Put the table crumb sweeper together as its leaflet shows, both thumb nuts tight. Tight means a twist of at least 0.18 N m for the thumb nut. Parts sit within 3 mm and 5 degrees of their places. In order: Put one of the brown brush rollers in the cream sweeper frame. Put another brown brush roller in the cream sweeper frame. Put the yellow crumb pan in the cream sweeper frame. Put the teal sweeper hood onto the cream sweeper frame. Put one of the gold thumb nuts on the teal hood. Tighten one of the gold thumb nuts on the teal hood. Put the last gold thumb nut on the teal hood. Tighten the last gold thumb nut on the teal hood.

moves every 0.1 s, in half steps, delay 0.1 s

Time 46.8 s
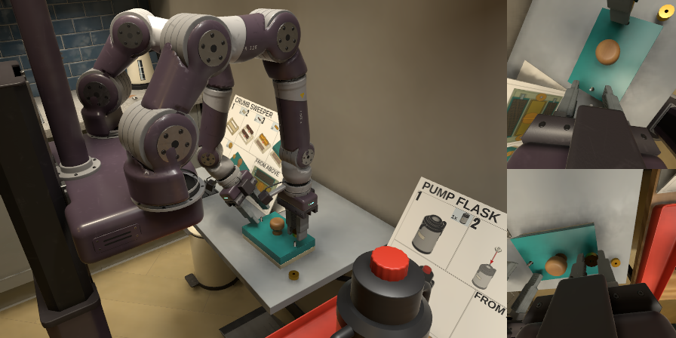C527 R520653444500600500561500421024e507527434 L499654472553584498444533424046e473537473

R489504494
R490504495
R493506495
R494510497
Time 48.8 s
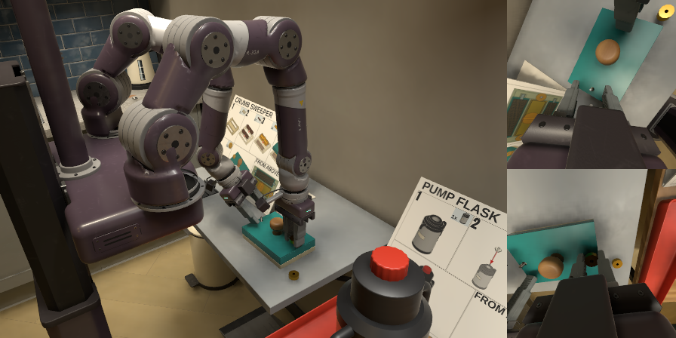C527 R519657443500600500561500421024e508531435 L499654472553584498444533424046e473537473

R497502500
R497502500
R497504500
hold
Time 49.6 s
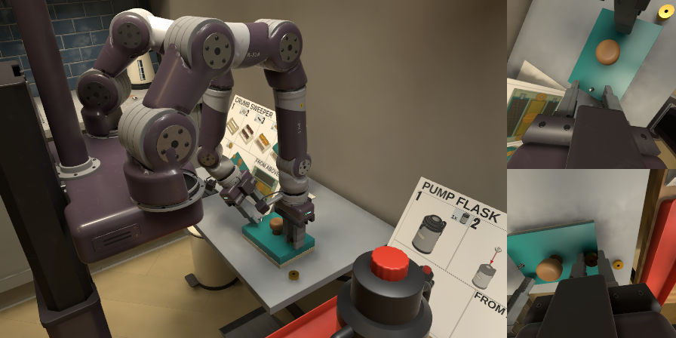C527 R518658443500600500561500421024e509532435 L498654472553584498444533424046e473537473

hold
R500502500
hold
hold
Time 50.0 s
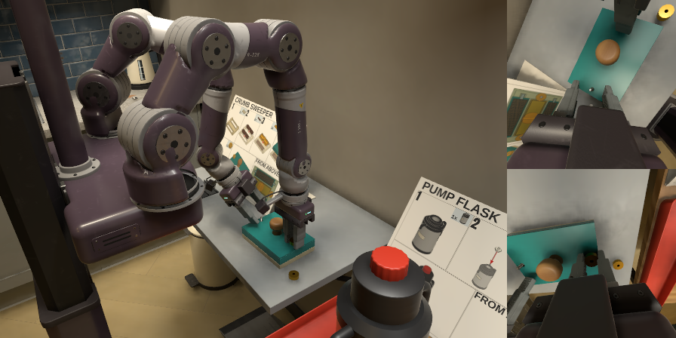C527 R518658443500600500561500421024e509532435 L499654472553584498444533424046e473537474

R500502497
R499502499
R497502500
hold
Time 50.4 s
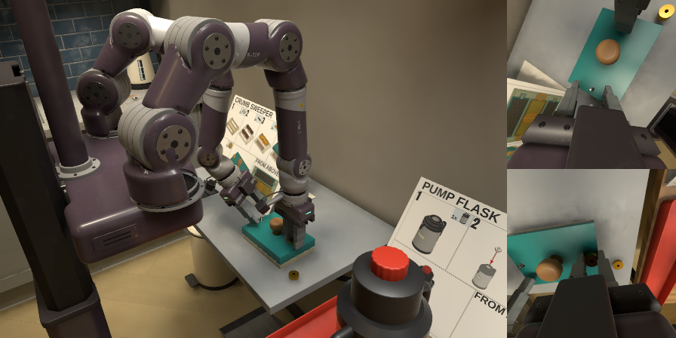C527 R519658443500600500561500421024e509532435 L499654472553584498444533424046e473537474

R496502501
hold
R497500503
R500502503
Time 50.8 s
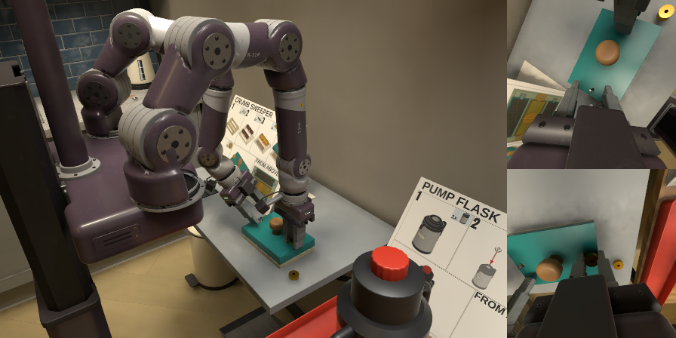C527 R518658443500600500561500421024e508532435 L499654472553585498444533424046e473537473

hold
R501502499
R503502497
hold
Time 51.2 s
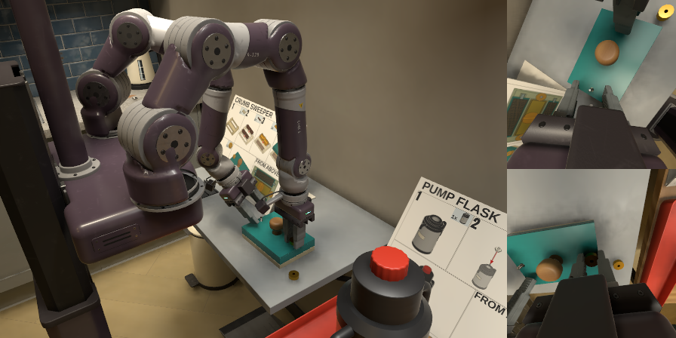C527 R519658443500600500561500421024e509532435 L498654472553584498444533424046e473537474

R502502496
R500502494
R499502493
R495502494
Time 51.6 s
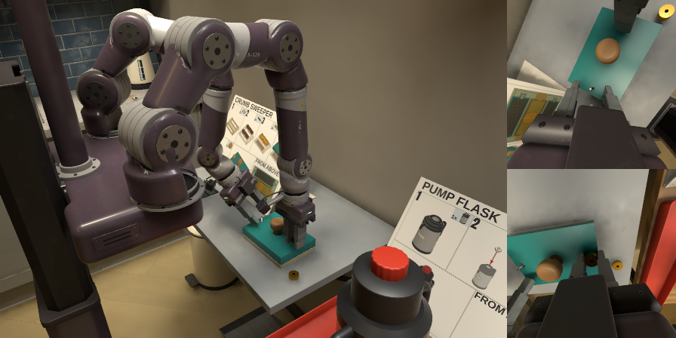C527 R519658443500600500561500421024e509532435 L499654472553584498444533424046e473537474

R492502494
R490502495
R490502498
R491502502
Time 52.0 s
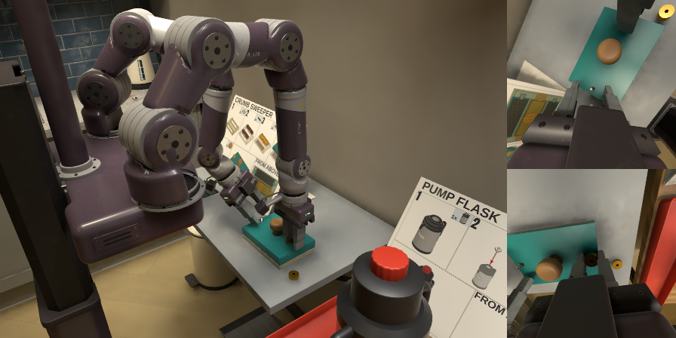C527 R518658442500600500561500421024e508532435 L499654472553584498444533424046e473537473

R493502504
R497502506
R497502506
R500502506
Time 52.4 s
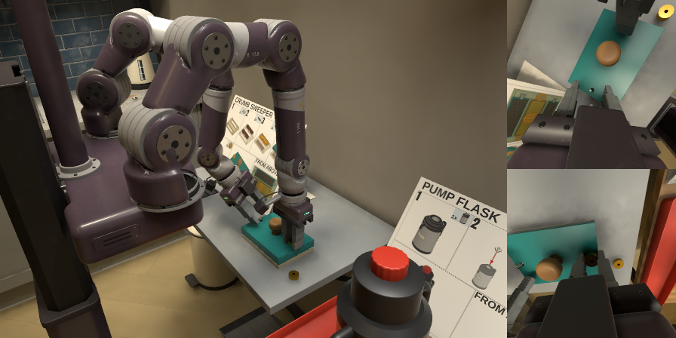C527 R518658443500600500561500421024e508532436 L499654472553584498444533424046e473537473

R501500504
R503502506
hold
R504500502
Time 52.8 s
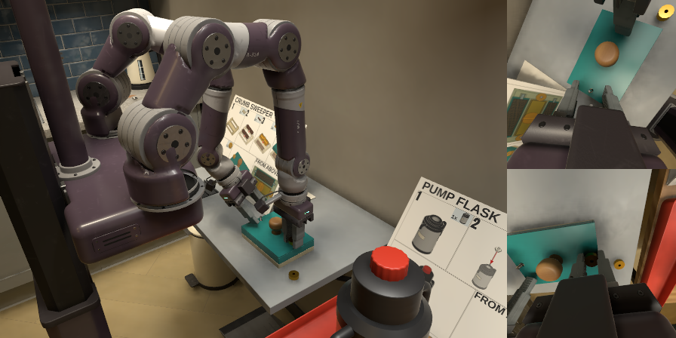C527 R518658444500600500561500421024e508532436 L499654472553584498444533424046e473537474

R504502502
R503502500
R501502499
R503502497
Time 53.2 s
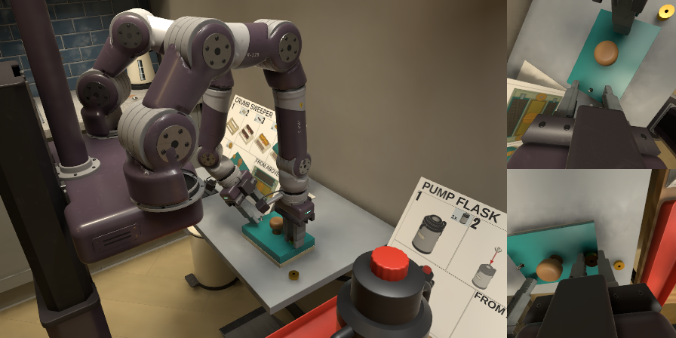C527 R519658444500600500561500421024e508532436 L499654472553584498444533424046e473537474

R502502496
R503502494
R500502494
R499502493
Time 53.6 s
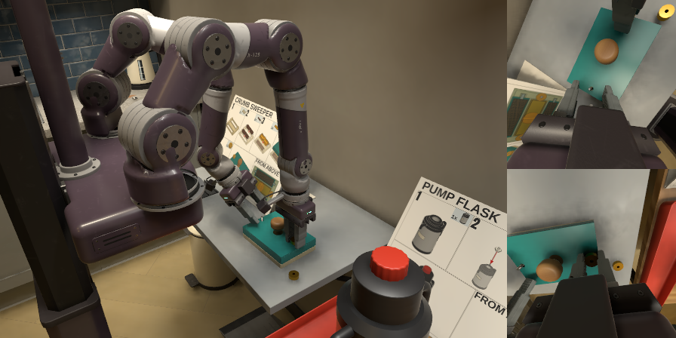C527 R519658443500600500561500421024e509532435 L499654472553584498444533424046e473537474

hold
R495502494
R495502494
hold
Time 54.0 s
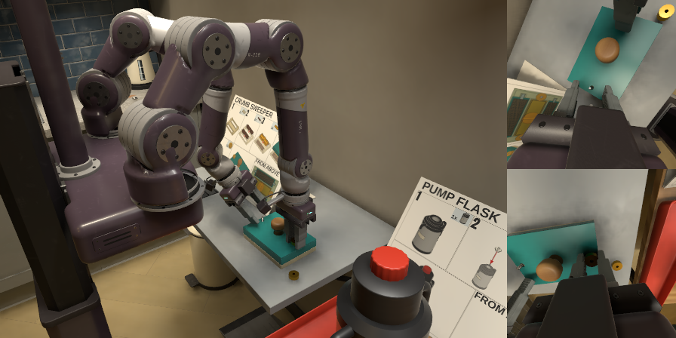C527 R519658443500600500561500421024e509532435 L499654472553584498444533424046e473537474

R496502496
R495502494
R493502495
R493502495
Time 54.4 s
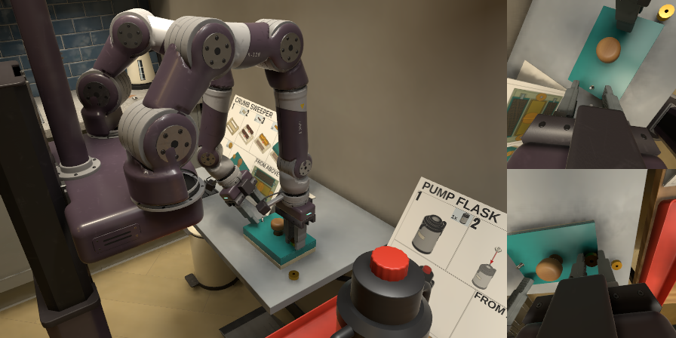C527 R519658442500600500561500421024e509532435 L499654472553584498444533424046e473537473

R492502497
R493502498
R493502501
hold
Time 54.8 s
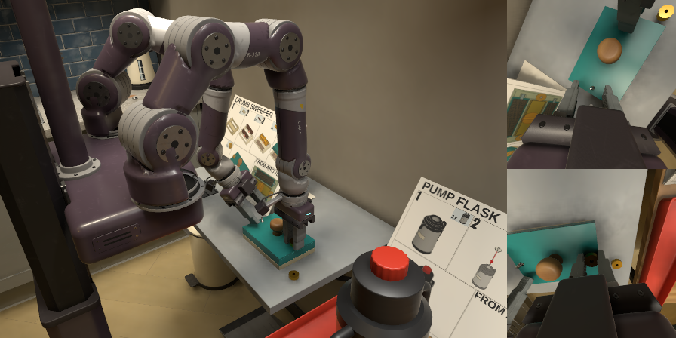C527 R518658442500600500561500421024e508532435 L499654472553584498444533424046e473537473

R494502503
R493502504
R494502505
R496500504
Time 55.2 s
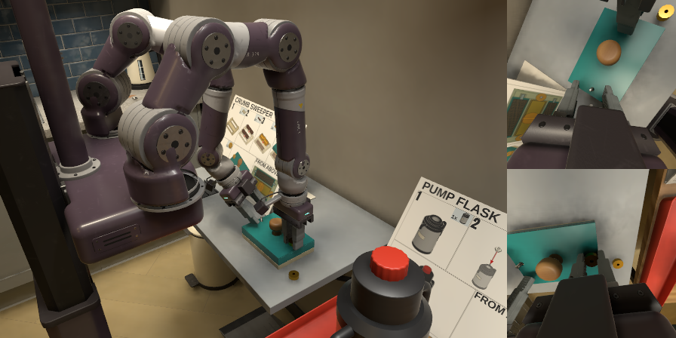C527 R518658443500600500561500421024e508532435 L499654472553584498444533424046e473537473

hold
R498502504
hold
R500502503
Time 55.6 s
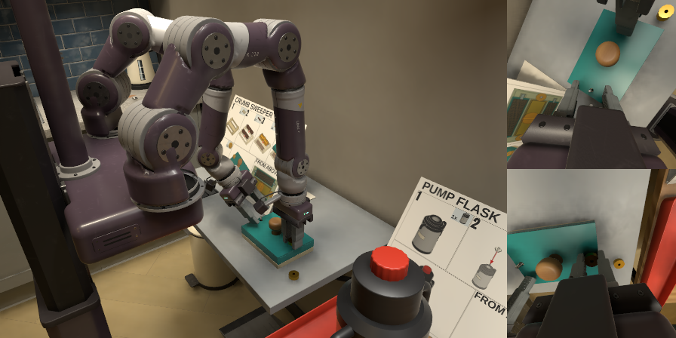C527 R518658443500600500561500421024e508532436 L499654472553584498444533424046e473537474

R501502504
hold
R503500503
R503500503
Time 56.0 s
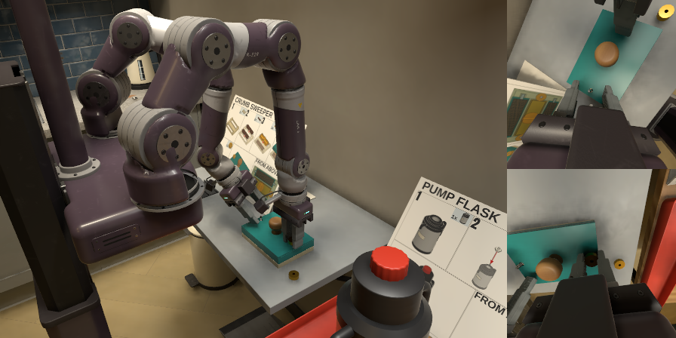C527 R518658444500600500561500421024e508532436 L499654472553584498444533424046e473537474

R504500504
R504502502
R501502499
R500502497
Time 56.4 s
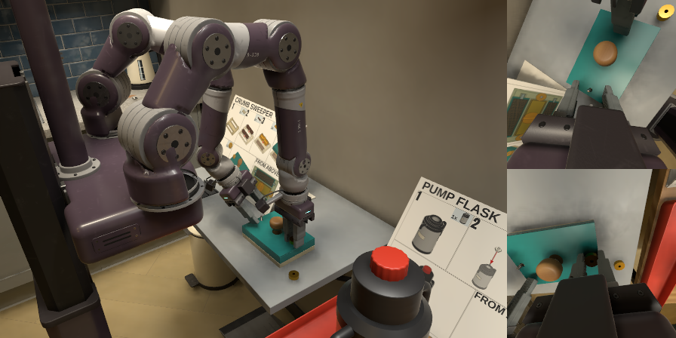C527 R519659444500600500561500421024e508532436 L498654472553584498444533424046e473537474

R502502496
hold
R503502494
hold
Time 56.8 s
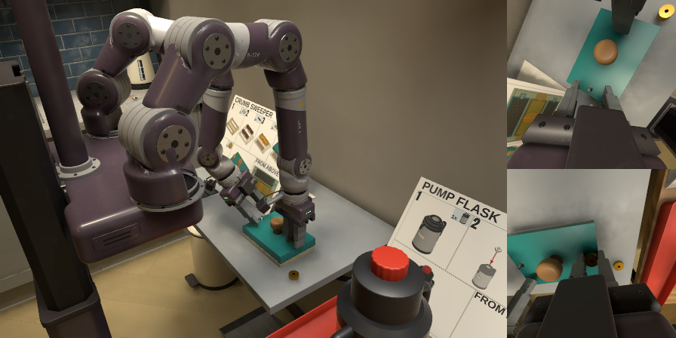C527 R519658444500600500561500421024e509532435 L498654472553584498444533424046e473537474

R500502494
hold
R497502494
R497502494
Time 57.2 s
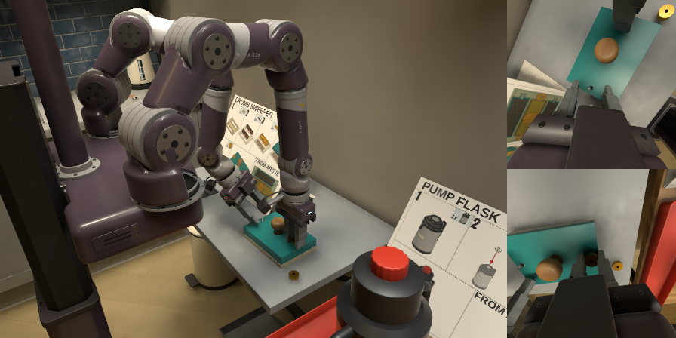C527 R519658443500600500561500421024e509532435 L499654472553584498444533424046e473537474

R497502494
R497502494
R495502494
hold
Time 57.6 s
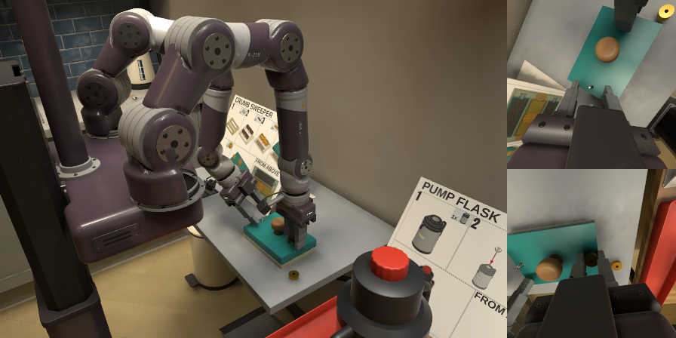C527 R519658442500600500561500421024e509532435 L499654472553584498444533424046e473537474

R494502497
R494502497
R492502497
R490502498
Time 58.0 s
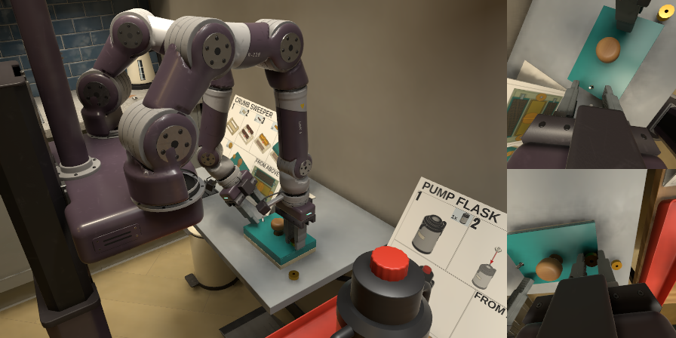C527 R519658442500600500561500421024e509532435 L499654472553584498444533424046e473537473

R492502500
R493500501
R494502505
hold
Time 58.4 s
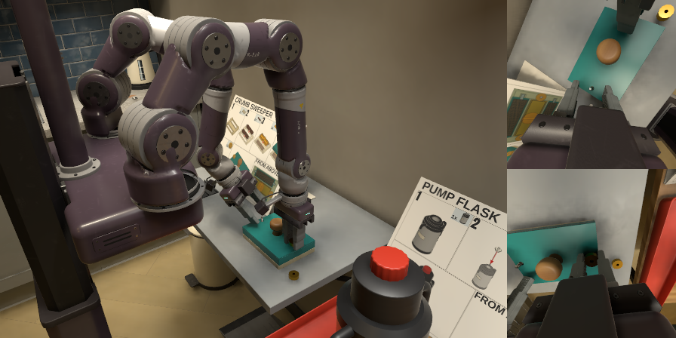C527 R518658442500600500561500421024e508532435 L499654472553584498444533424046e473537473

R500502506
R501500504
R504500504
R503502503500502500500
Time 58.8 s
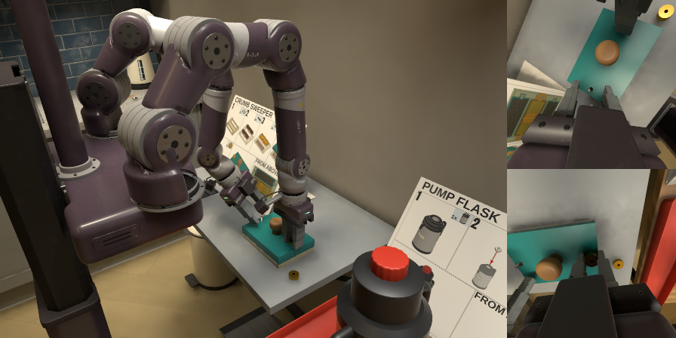C527 R518658443500600500561500421024e508532435 L499654472553584498444533424046e473537474

R503502500500504500500
hold
R500500500500496500500
R500500497500492500500
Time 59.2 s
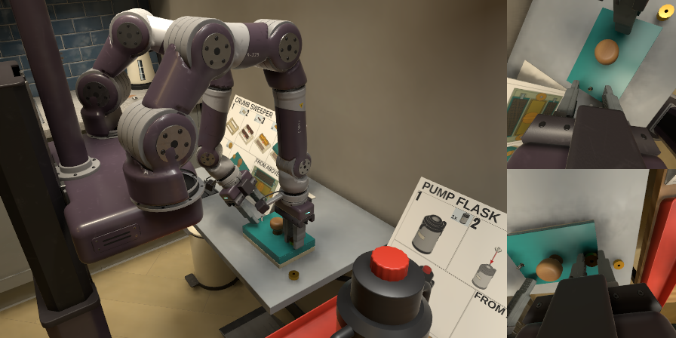C527 R518658443500600500561500421024e508532435 L498654472553584498444533424046e473537474

R501502499500496500500
R499502499500504500500
R499502499500508500500
hold
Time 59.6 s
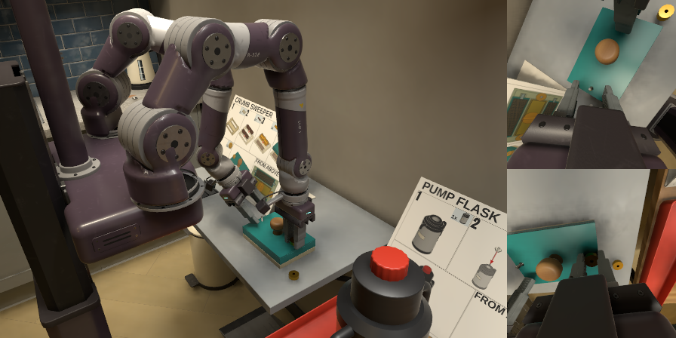C527 R519658443499600500560500420024e509532435 L498654472553584498444533424046e473537474

R496502498500498500500
R497502497500492500500
hold
R494502497500502500500
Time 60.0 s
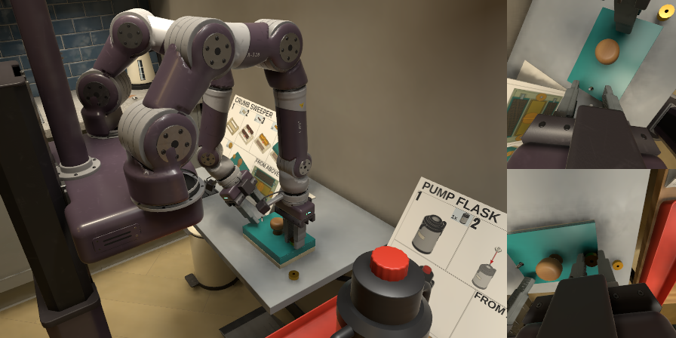C527 R519658443500600500562500422024e509532435 L499654472553584498444533424046e473537474

R493502498500506500500
R494502497500506500500
R496500498500500500500
R496502501500494500500
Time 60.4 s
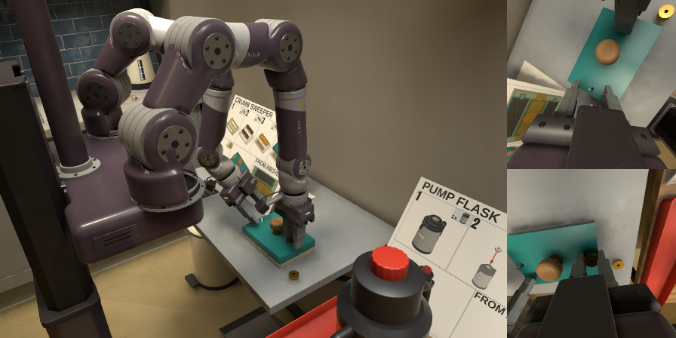C527 R518658443500600500560500420024e508532435 L499654472553584498444533424046e473537473

hold
hold
R500500503500504500500
R500502503500508500500
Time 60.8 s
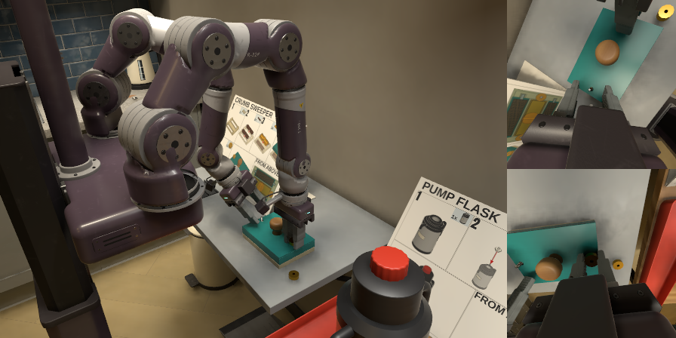C527 R518658443500600500562500421024e508532435 L499654472553584498444533424046e473537473

R500502503500504500500
R501502501500496500500
R503500500500492500500
hold
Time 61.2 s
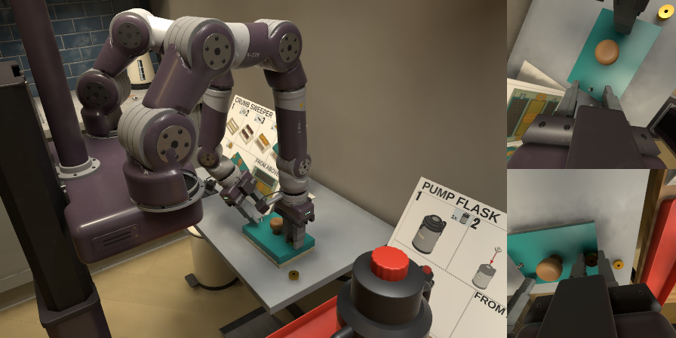C527 R519658443499600500562500422024e509532435 L499654472553584498444533424046e473537474

R499502499500504500500
R497502497501508499500
hold
R495502494500496500500
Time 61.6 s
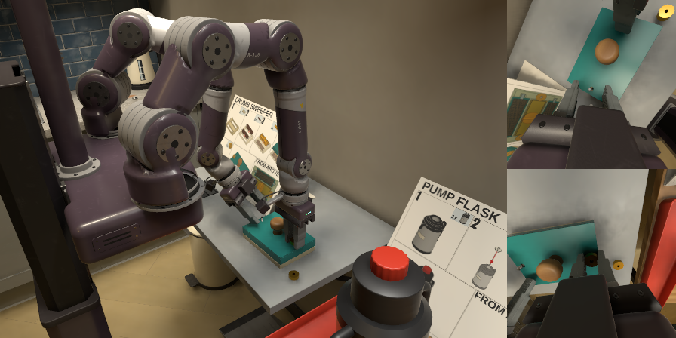C527 R519659443500600500560500420024e509532435 L499654472553584498444533424046e473537474

R493502495499492501500
R493502495
R492502497500502500500
R493502498500508500500
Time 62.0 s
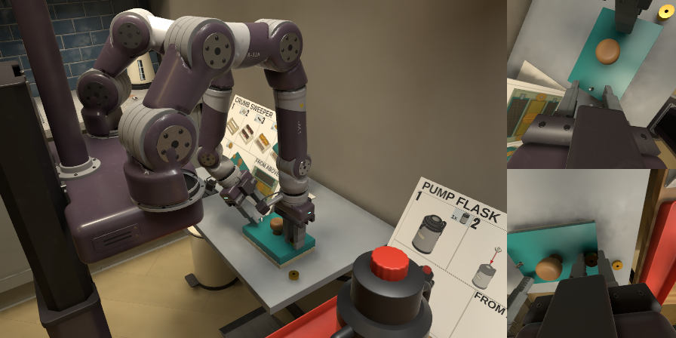C527 R518658443500600500562500421024e508532435 L499654472553584498444533424046e473537473

R493502501
R496502504500498500500
R498502504500492500500
R501500504
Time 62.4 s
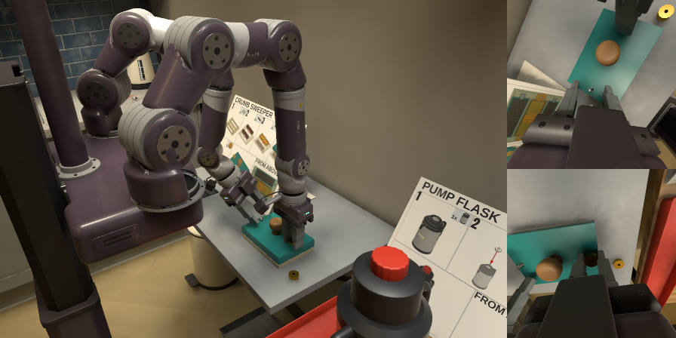C527 R518658443500600500562500421024e508532435 L499654472553584498444533424046e473537473

R503500506500500500500
R503502503500506500500
R503502500500508500500
R503502500500502500500
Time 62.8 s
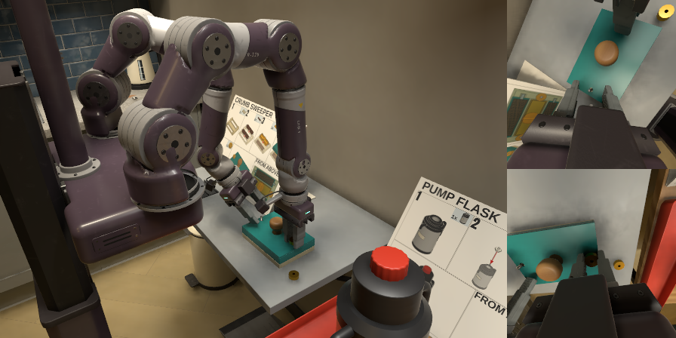C527 R518659444500600500560500420024e508532436 L498654472553584498444533424046e473537474

R503500497500494500500
R503502494500492500500
R500502494500498500500
R496502496500506500500
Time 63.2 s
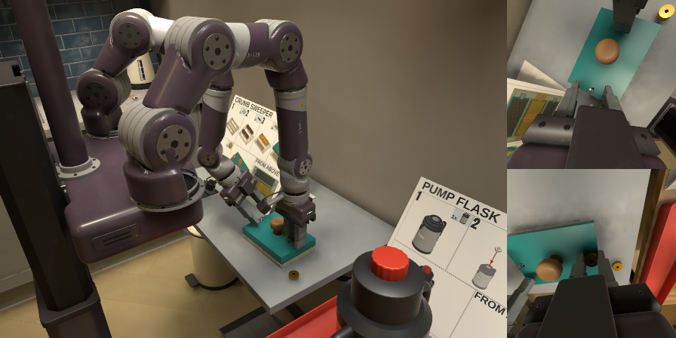C527 R519659443500600500563500422024e509532435 L499654472553584498444533424046e473537474

R495502494500508500500
R495502494500502500500
R495502494500496500500
R493502495500492500500
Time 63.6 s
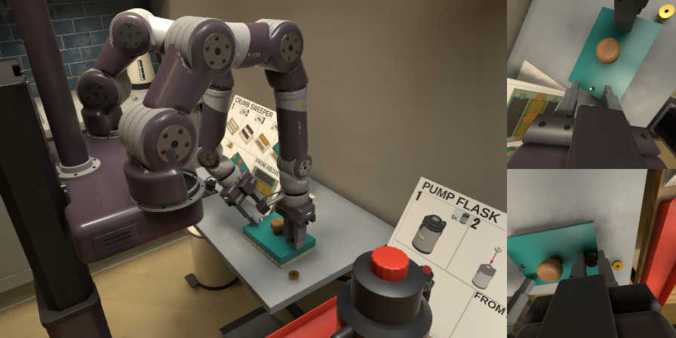C527 R519659443500600500561500421024e509532435 L499654472553584498444533424046e473537474

R492502497499496501500
R492502497499504501500
R493502498500508500500
R492502500
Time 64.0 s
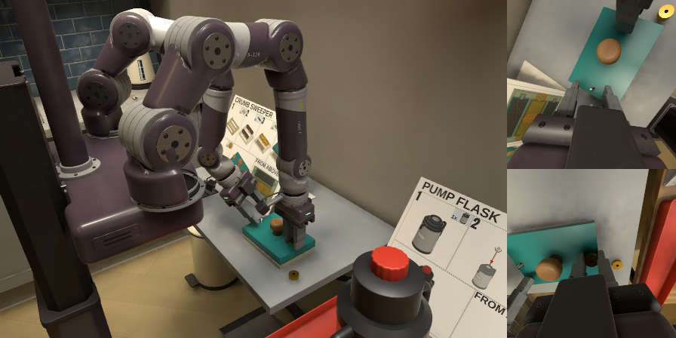C527 R518659442500600500560500420024e509532435 L499654472553584498444533424046e473537473

R493502501500498500500
R496500504500492500500
hold
R498502504500500500500
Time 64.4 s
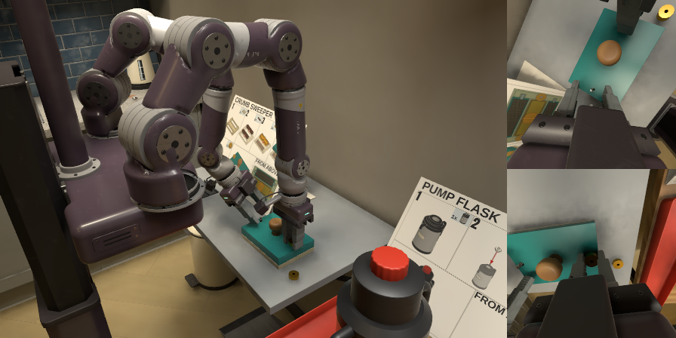C527 R518658443500600500562500422024e508532435 L499654472553584498444533424046e473537473

R498502504500506500500
R500502506500506500500
R501500504500500500500
R501500504500494500500
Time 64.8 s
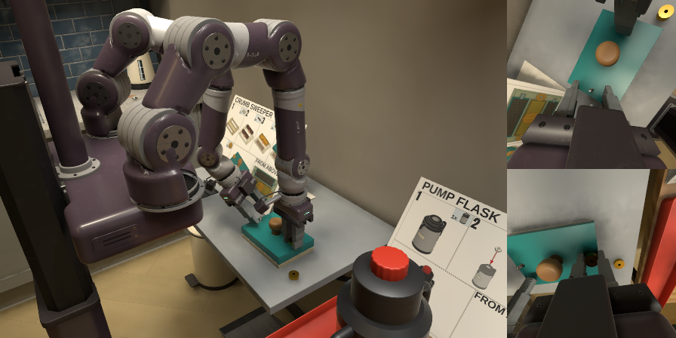C527 R518659443500600500561500421024e508532436 L499654472553584498444533424046e473537474

R500502503500494500500
R500502500500500500500
R500502500500506500500
R500500500500508500500
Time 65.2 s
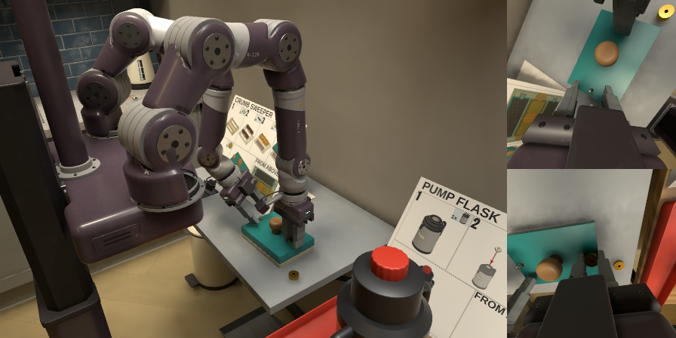C527 R518659444500600500561500421024e508532436 L498654472553584498444533424046e473537474

R501502499500502500500
R503502497500494500500
R503502497500492500500
R501502499500498500500
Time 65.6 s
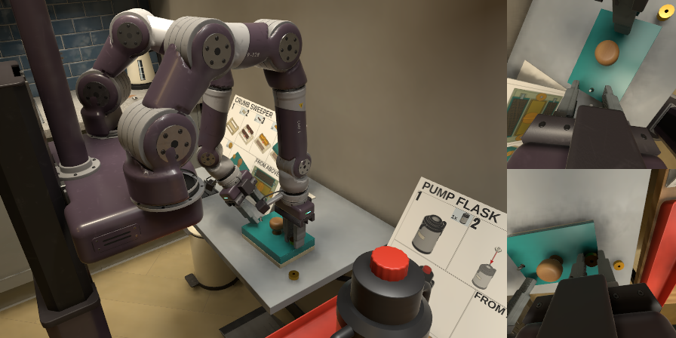C527 R519659444500600500563500422024e509532435 L498654472553584498444533424046e473537474

R501502499500504500500
R502502496500508500500
hold
hold
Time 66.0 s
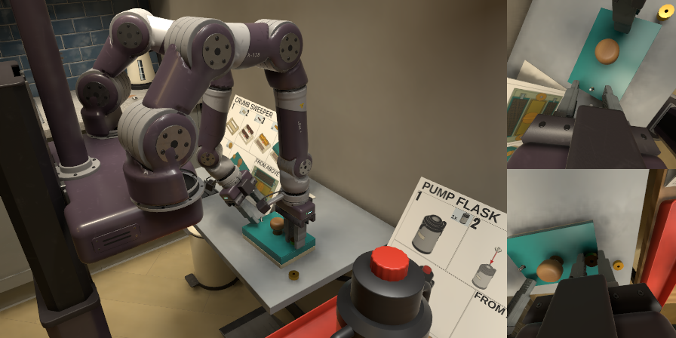C527 R519659443500600500560500420024e509532435 L499654472553584498444533424046e473537474

hold
R499500499500542500500 L499502499
R499498499500588500500e497500500 L499506499e501504499
R499498499500612500500 L499506499
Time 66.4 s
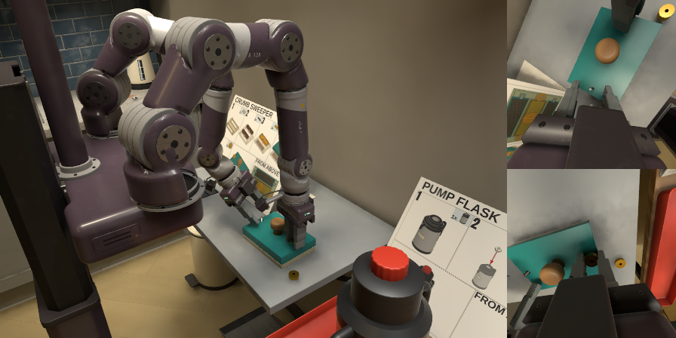C527 R519659443500600500534500406024e509532435 L499655472553585498444533424046e473538473

R497498500500616500500 L499504499
R497498500500616500500
R499498501500614500500
R497498500500616500500
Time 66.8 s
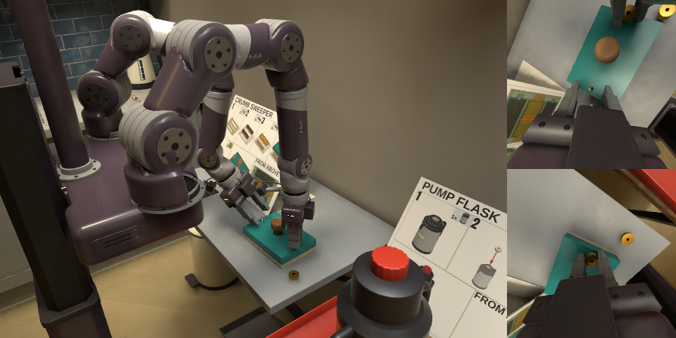C527 R519659443500600499453499412024e509532436 L499655472553585498444533424045e473538473

R497498500501616499500
R497498500501616499500
R499496501500614500500
R499496501500614500500
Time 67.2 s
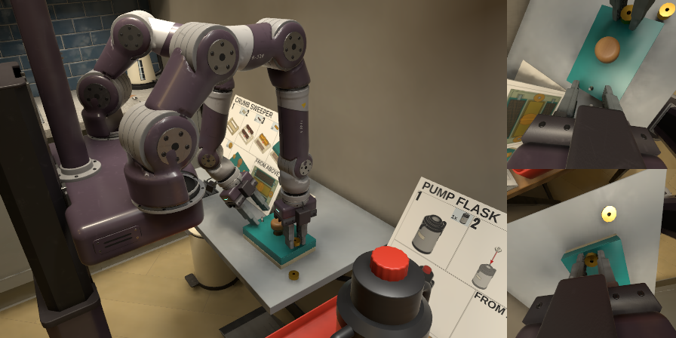C527 R519659443500600500406500466024e510532436 L499655472553585498444533424045e473538473

R499498501500616500500
R499498501500614500500
R499498501500606500500
R497498500500568500500
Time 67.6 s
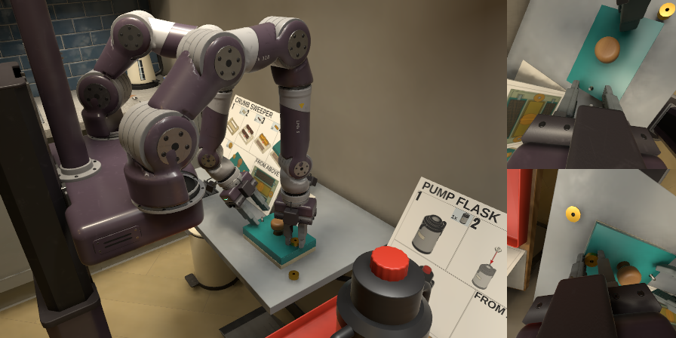C527 R519659443500600500416500554024e513531438 L499655472553585498444533424045e473538473

hold
hold
R497496500500500500500
hold
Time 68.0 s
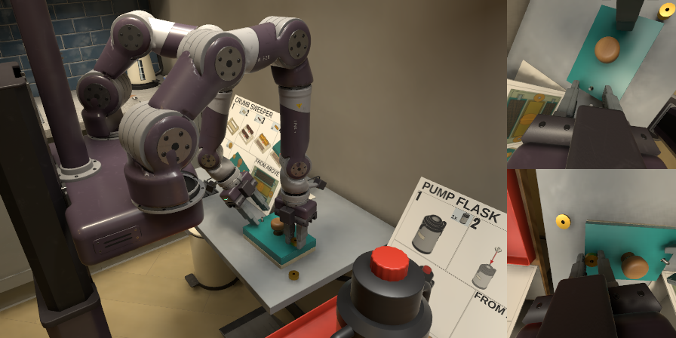C527 R519659443500600499423500564024e513531438 L499655472553585498444533424045e473538473

hold
R497498500500452500510
R496498498500406500509 L497504500
R496498498500386500500
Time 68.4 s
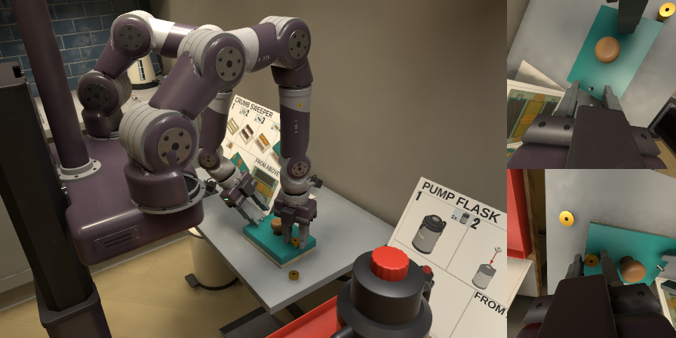C527 R519658443500600499407500536033e513531438 L499655472553585498444533424045e473538473

R499498499500384500500
R500498500500384500500
R500498500499384499500
R500498500499384499500
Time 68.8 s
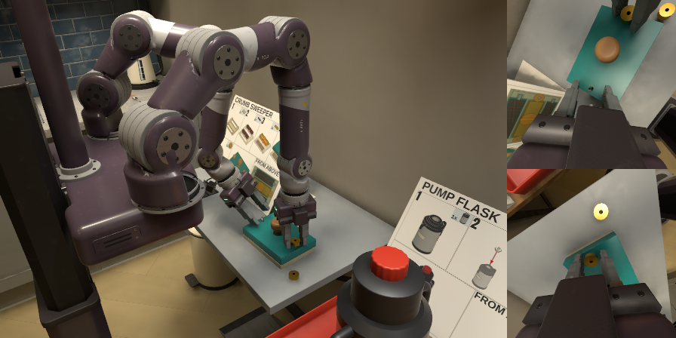C527 R519658443500600500411500453033e512531438 L499655472553584497444533424045e473538474

R499498501499386499500
R497500500499386499500
R497500500499384501500
R499498499499384501500
